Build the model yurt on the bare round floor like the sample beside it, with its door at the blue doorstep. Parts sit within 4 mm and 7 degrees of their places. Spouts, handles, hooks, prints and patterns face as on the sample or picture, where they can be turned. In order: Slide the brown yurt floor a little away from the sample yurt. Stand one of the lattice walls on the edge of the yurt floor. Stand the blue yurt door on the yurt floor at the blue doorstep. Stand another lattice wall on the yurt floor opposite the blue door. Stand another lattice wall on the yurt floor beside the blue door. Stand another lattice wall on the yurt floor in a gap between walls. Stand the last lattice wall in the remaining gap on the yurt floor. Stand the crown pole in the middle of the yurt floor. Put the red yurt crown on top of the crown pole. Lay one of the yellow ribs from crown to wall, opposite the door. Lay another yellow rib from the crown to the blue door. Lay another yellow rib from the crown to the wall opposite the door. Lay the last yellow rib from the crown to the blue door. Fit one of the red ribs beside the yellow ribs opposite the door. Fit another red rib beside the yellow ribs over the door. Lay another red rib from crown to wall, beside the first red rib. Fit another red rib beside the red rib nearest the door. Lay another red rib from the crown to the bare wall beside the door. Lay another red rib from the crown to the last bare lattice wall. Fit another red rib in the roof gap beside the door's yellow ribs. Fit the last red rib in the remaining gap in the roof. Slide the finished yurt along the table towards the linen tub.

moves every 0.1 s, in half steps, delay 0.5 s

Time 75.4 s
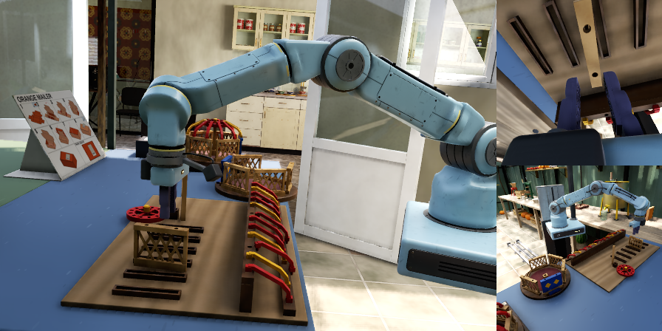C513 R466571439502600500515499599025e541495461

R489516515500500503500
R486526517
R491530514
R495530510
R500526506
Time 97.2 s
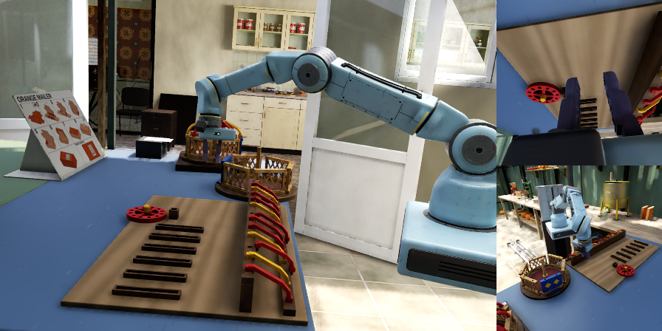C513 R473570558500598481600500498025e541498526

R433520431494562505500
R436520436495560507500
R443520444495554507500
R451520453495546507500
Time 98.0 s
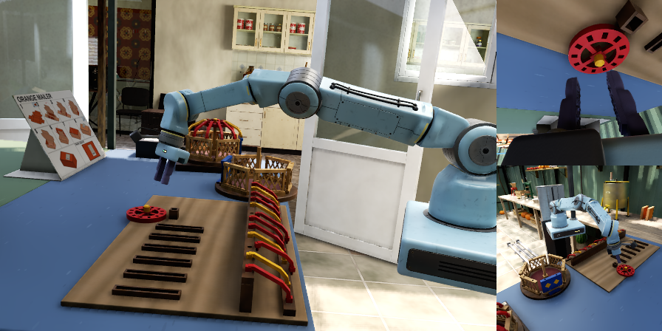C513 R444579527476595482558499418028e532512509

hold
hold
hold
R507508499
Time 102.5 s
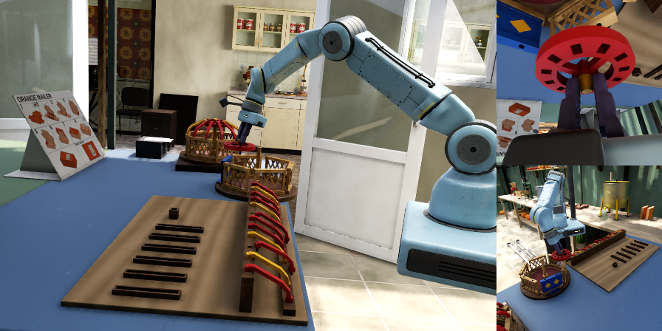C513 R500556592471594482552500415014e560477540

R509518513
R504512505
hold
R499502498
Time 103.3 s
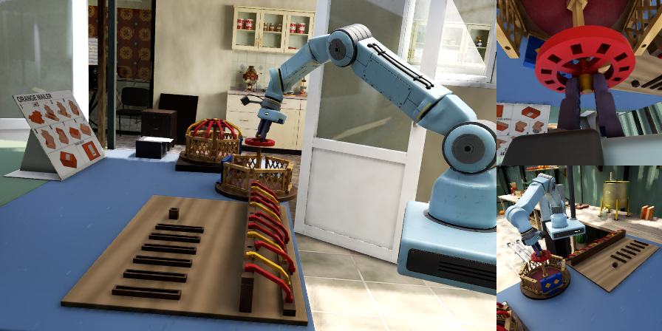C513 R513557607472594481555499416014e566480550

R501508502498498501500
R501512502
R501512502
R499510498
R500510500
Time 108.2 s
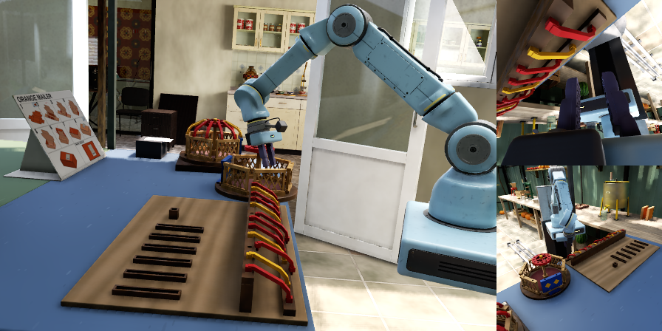C513 R519568551531593479557500582023e560470531

R501518486500486500500
R500512497
R500506500
hold
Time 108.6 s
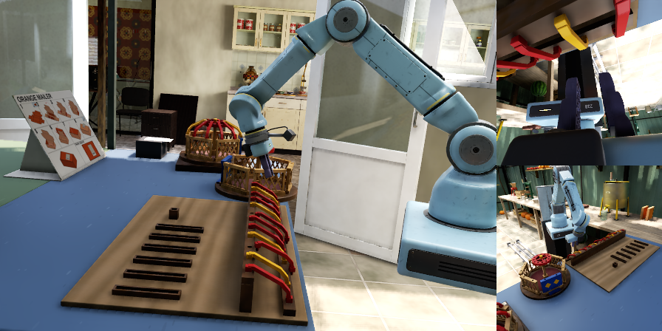C513 R520573539538592493517500599020e558469524

R500500500
hold
R500502503
R498508510
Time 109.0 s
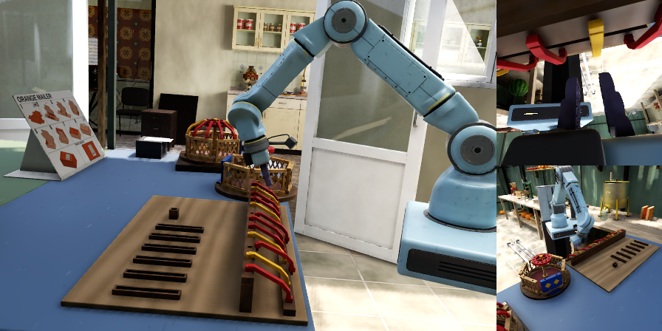C513 R520577535538592499503500600020e556471521

R497518518
R496528520
R497532515
R498532510
R500528506
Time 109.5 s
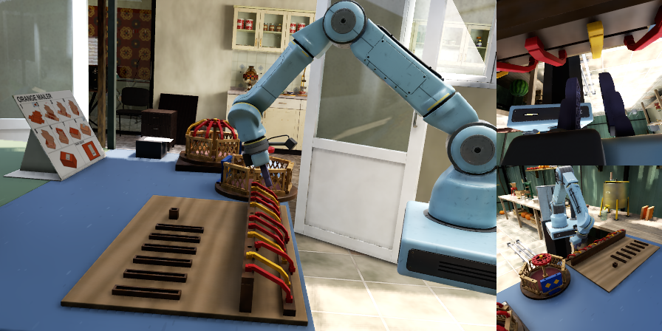C513 R520577535538592499503500600020e556471522

R500520503
R500510503
R501504502
R500502500
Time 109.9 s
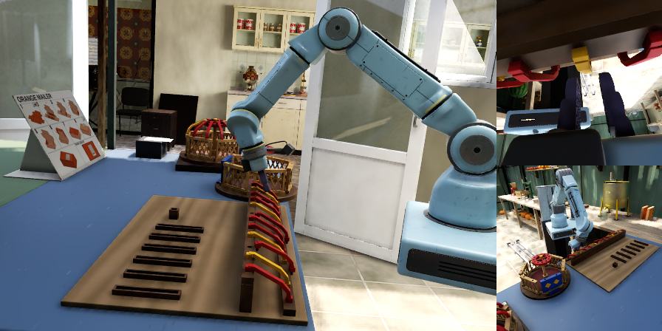C513 R519583539538592499503500600020e553475524

hold
R500500500500500500480
hold
hold
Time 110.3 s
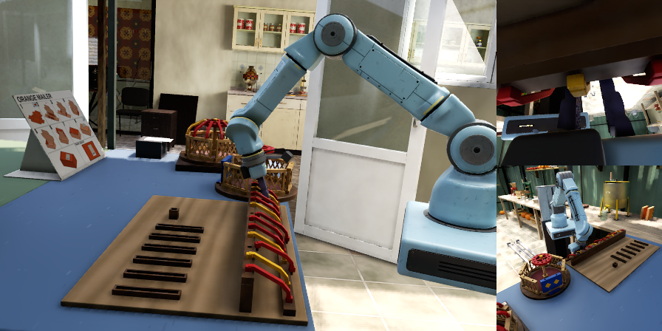C513 R519587540538592499503500600020e552478525

hold
hold
hold
hold
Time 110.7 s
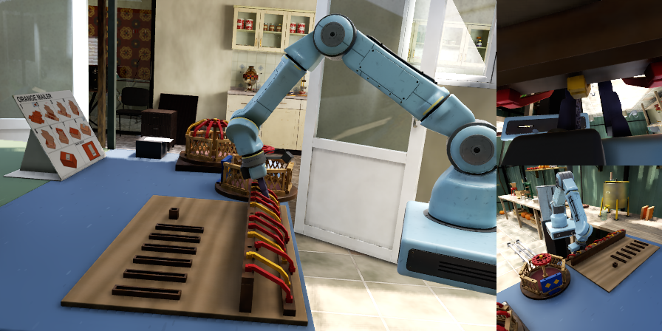C513 R519587540538592499504500600014e551478525

hold
R500484500
R501466502
R504446517498504501500
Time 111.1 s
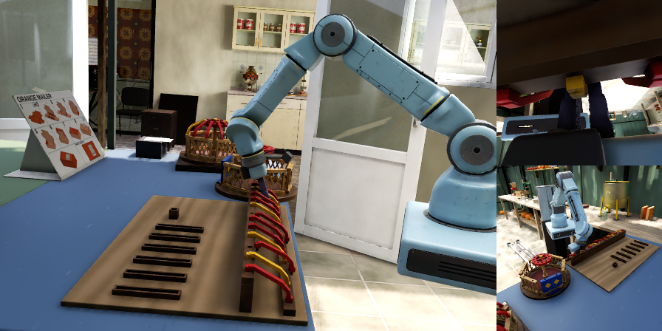C513 R519587540538592499504500600009e552478525

R507432539500508500500
R512432572500514500500
R517440599500522500500
R522454616500526500500
R523462621500526500500
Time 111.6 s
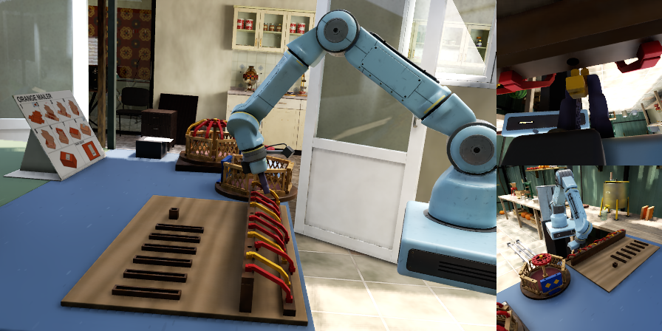C513 R519582540538592498504500600009e553476525

R521466619500526500500
R522470616499524498500
R520476605499522498500
R516482589500520500500
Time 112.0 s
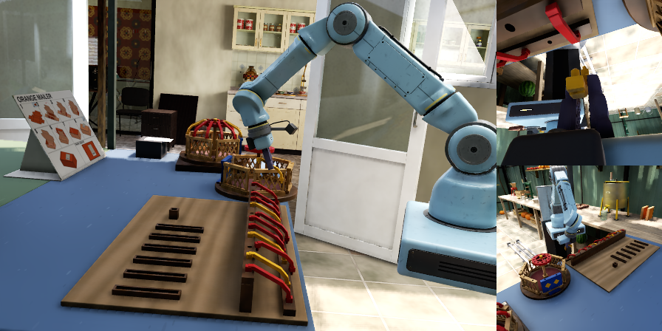C513 R522569558537593493517500599009e560470530

R511494567500514500500
R508504549500510500500
R505510527500506500500
R502508509
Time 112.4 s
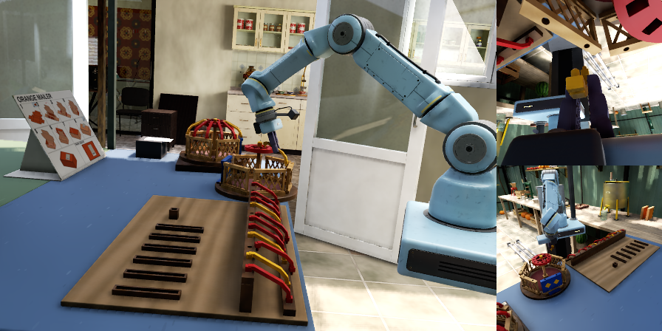C513 R527561583536592486535501594009e564474542

hold
hold
hold
hold
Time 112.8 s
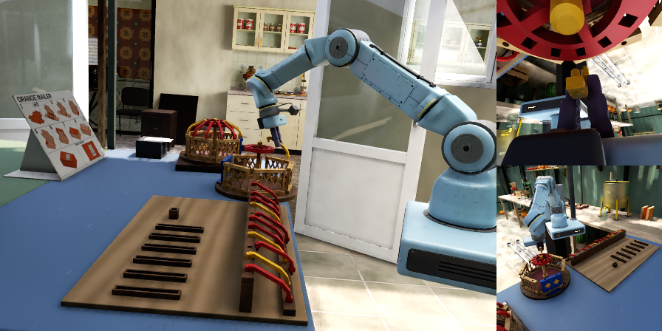C513 R529561597534592482544501590009e565482551

R502504499501500502500
R505508496
R506510495501500502500
R505510496504500502500
R506508498
R506508498501502502500
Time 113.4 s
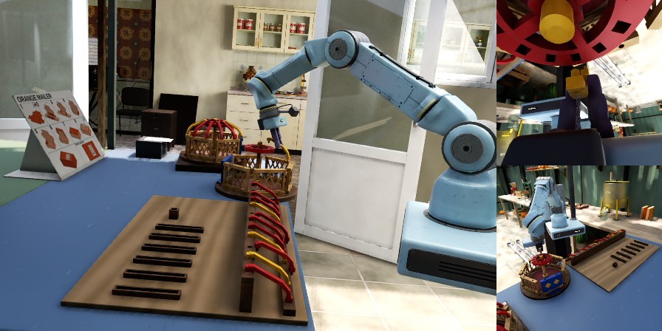C513 R529561597534592482545501589009e565483552

R504510499501502502500
R502510499
R500510500
R500512500
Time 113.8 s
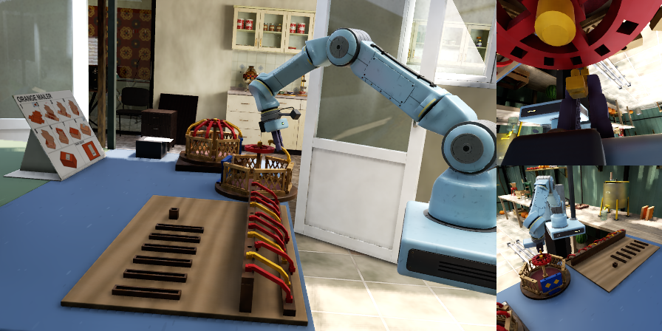C513 R530564596533593484545500589009e566481551

R500512500
R500508500
R500504500
hold
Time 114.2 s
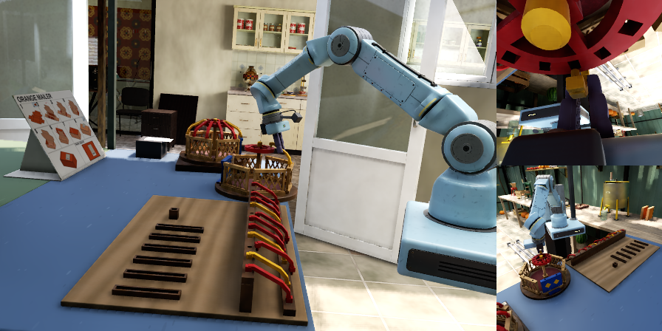C513 R531565596532593485546499589009e566481551

hold
R500500500500500500500
hold
hold
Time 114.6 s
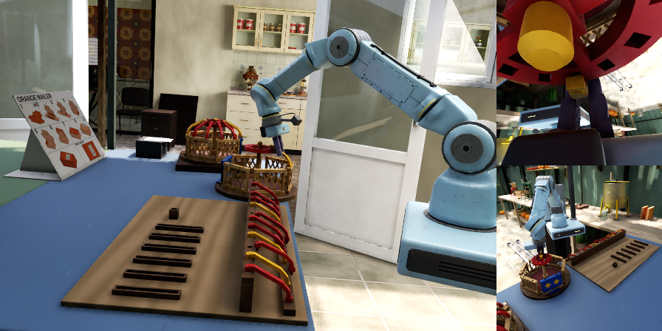C513 R531568596532593484546499589009e566482552

hold
R500500500500500500510
R500500500500500500508
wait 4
R499494498
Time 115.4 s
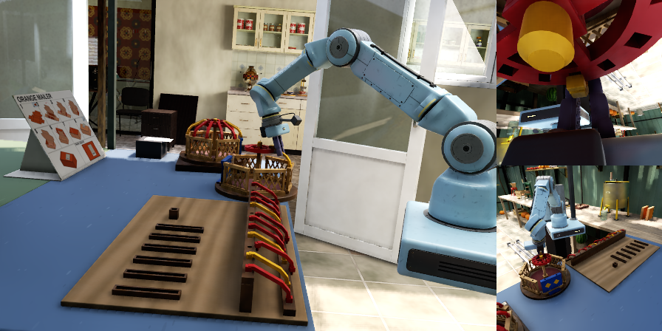C513 R531568596533593484545499589013e566482552

R497484497
R497466497
R499452493501498502500
R497462466500494500500
R492482433500492500500
R487502406499488498500
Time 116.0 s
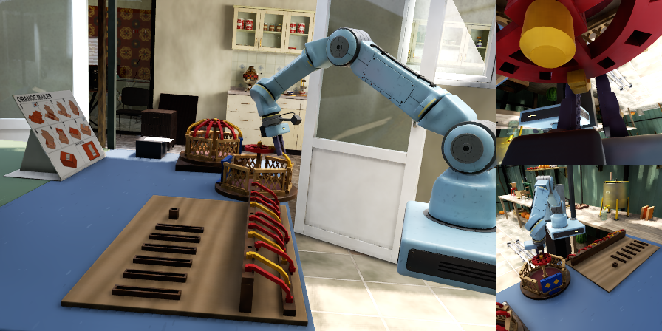C513 R531567595533593484545499589017e566482551

R486512390499486498500
R484518384499486498500
R484520381500484500503
R486520383500484500500
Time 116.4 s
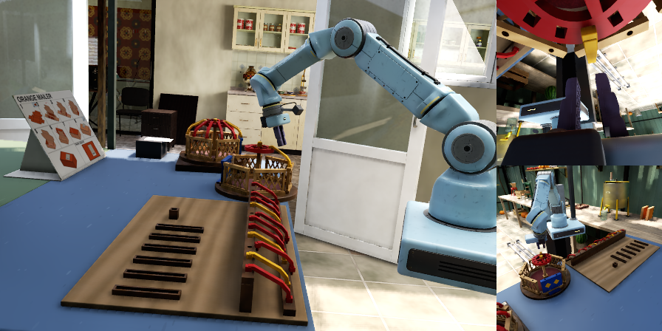C513 R531559590533593486543499590017e567476548

R486520383499484498500
R484520381499486498500
R484520384499486498500
R486520383497484500500
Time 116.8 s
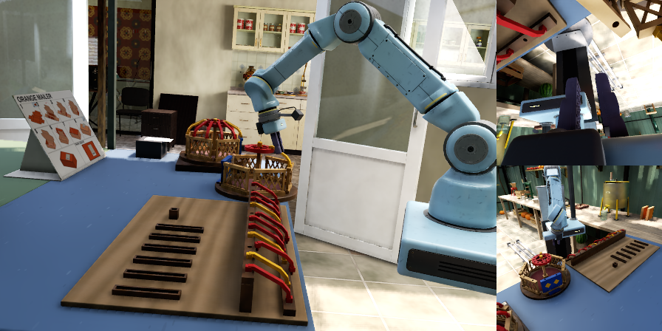C513 R527561566535593489533499594017e566468536

R485520386500484500500
R485520388500486500500
R485520388499486498500
R488520407499488498500
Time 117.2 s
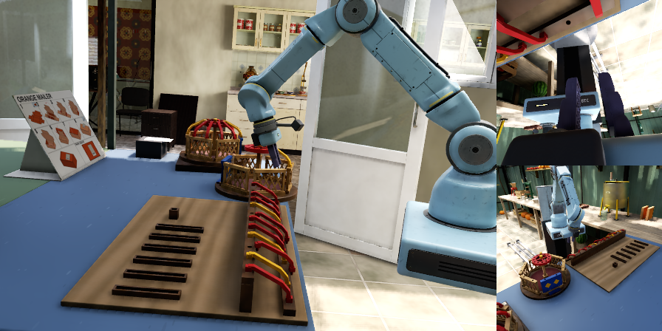C513 R524566541536593492522499597020e563464524

R489520420500490500500
R493522440500492500500
R495524457
R497518479498498501500
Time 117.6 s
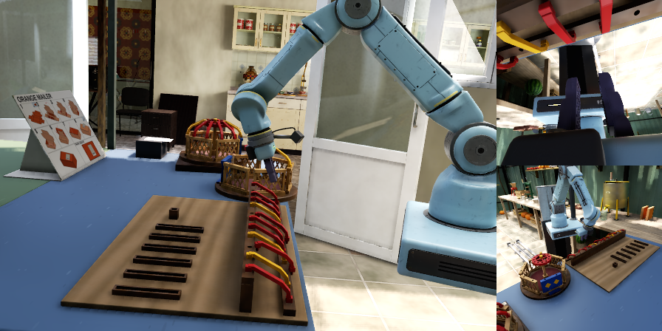C513 R521570515537593496511500599020e559463512

R498510494
R500506500
hold
hold
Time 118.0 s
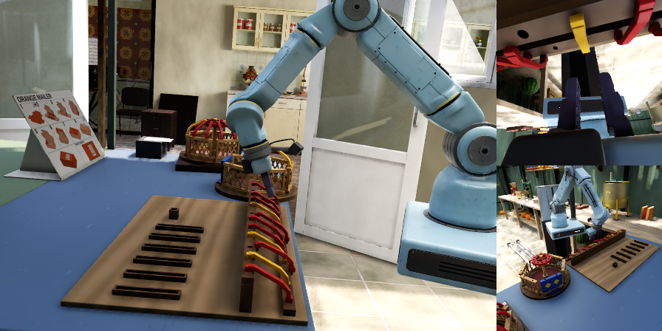C513 R519575500538592499504500600020e555466503

hold
R498508510
R497518518502500499500
R497526521
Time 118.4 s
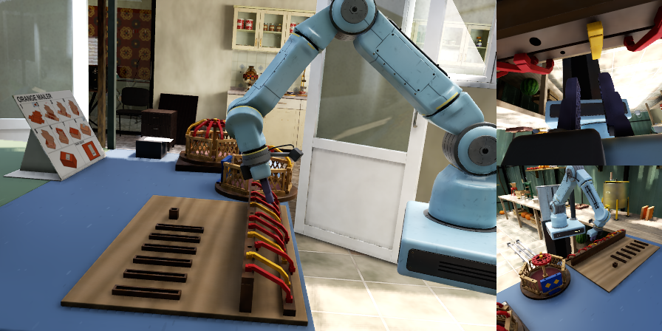C513 R519577498537593499503500600020e553467502

R497532515
R501532510
R501528504
R500518503
R498510501
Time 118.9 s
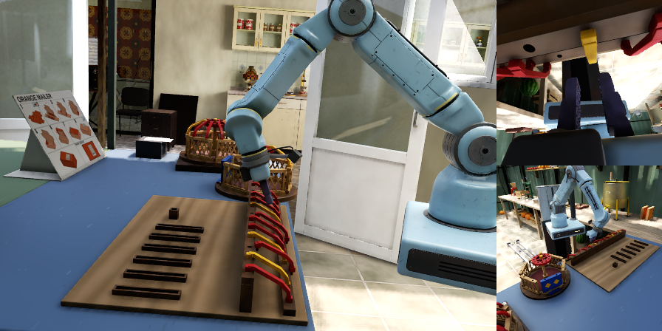C513 R519579500538593499503500600020e552469503

R498504501
hold
hold
R500500500500500500480
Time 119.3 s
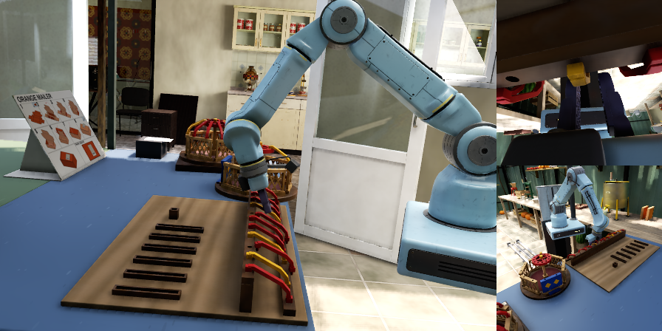C513 R518586502538593499503500600020e549473504

hold
hold
hold
hold
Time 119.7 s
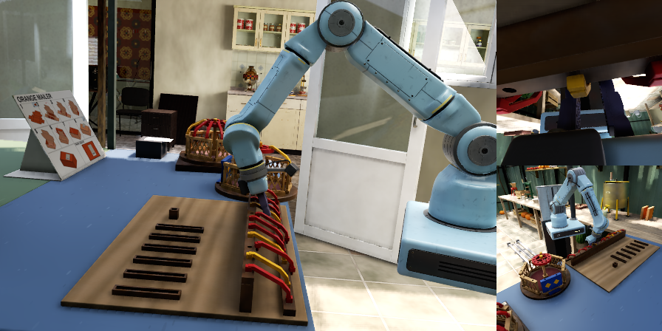C513 R518587502538593499503500600020e548474504

hold
hold
hold
R500484500
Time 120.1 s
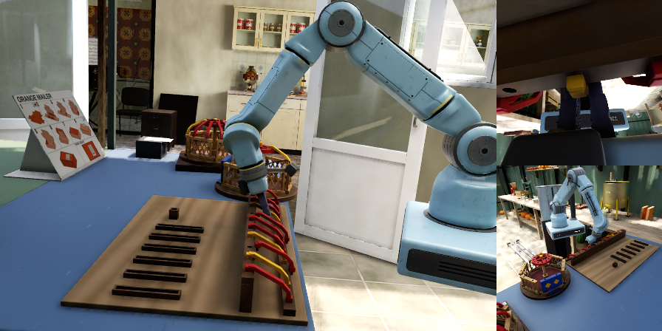C513 R518587502538593499503500600009e548474504

R501466502500502500500
R499446511500512500500
R498436525499526498500
R494444545499544498500
R490460559500558500500
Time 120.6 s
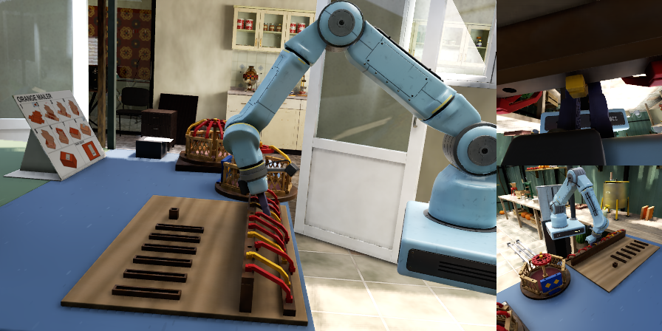C513 R518587502538592499503500600009e548474504

R487476567500564500500
R487484567498564501500
R487488567498566501500
R487488567500566500500
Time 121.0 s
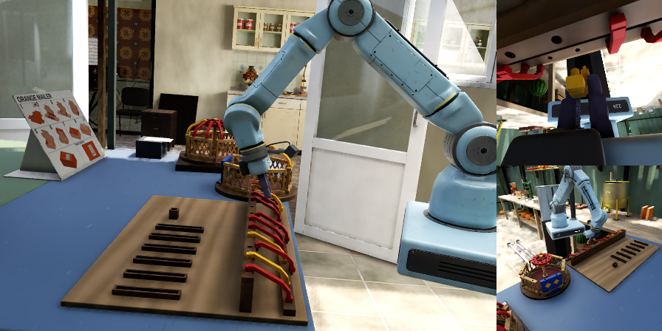C513 R518575506538592494517500599009e553468506

R487488567500564500500
R485488568498566501500
R485488568498564501500
R485488568500564500500
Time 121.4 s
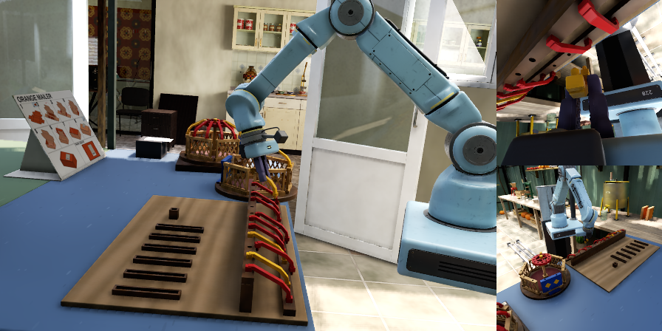C513 R515570520530592477561500579009e557466515

R487488570500566500500
R485488571501566502500
R485488571501564502500
R485490571498564501500
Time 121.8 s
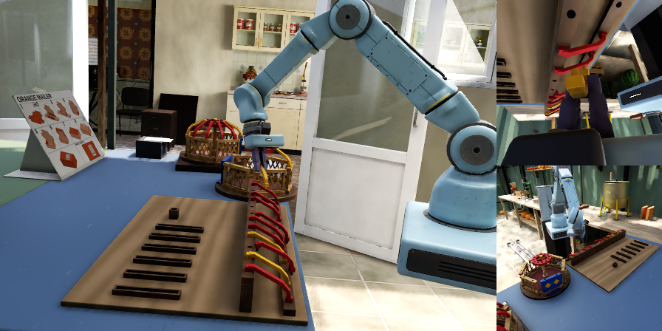C513 R512567535515592465591500540009e560467523

R485490571498564501500
R486488573500566500500
R486486573500566500500
R486488573501566502500
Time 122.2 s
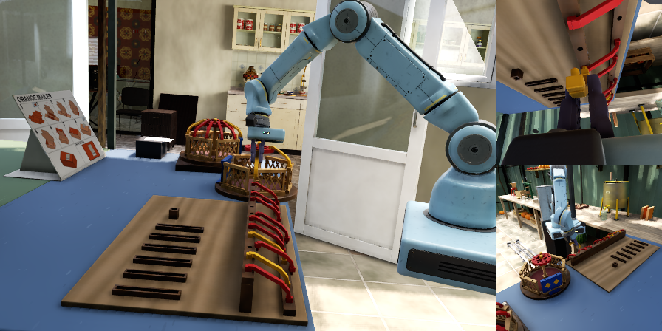C513 R509565551497593463600500492009e562467529

R486488576501564502500
R486488573500564500500
R488488574500564500500
R488488574500566500500
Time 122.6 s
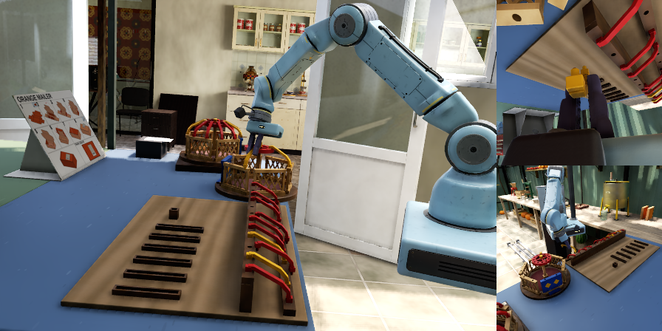C513 R506562566479593468584500445009e563469533

R488488574500564500500
R488490574500564500500
R491490572500564500500
R491492569503562500500
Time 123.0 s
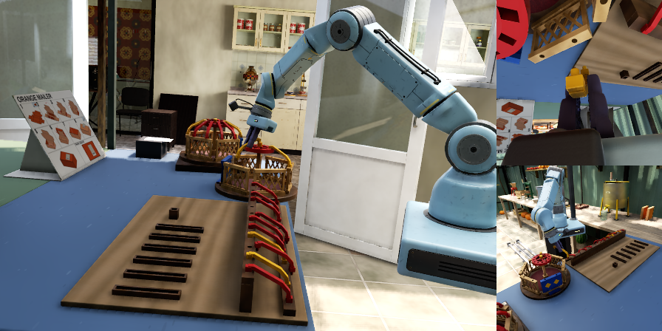C513 R503560583467593482547500412009e562471534

R493500562503554500500
R493508553500546500500
R494520539500534500500
R495528525500522500500
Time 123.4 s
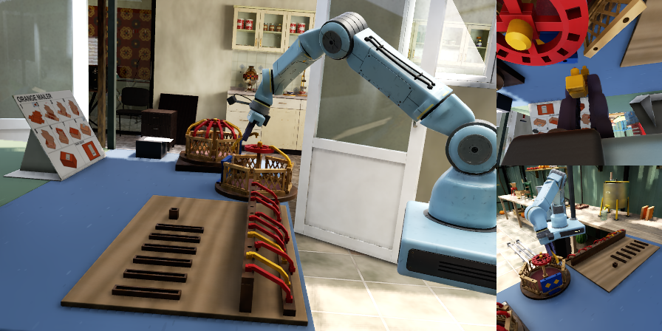C513 R500557600463593500500500400009e558476535

R498524513500512500500
R501514504
hold
hold
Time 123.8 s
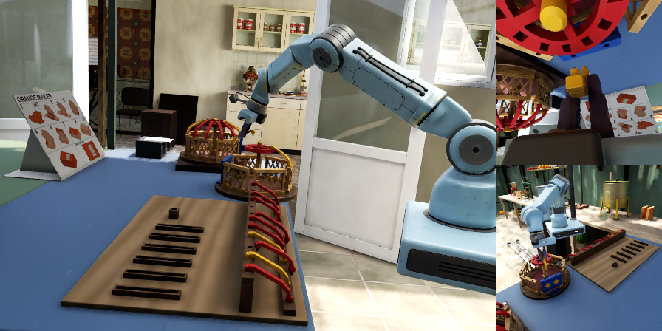C513 R499557612466593514462500407009e553483535

R500500500
hold
hold
R498504501
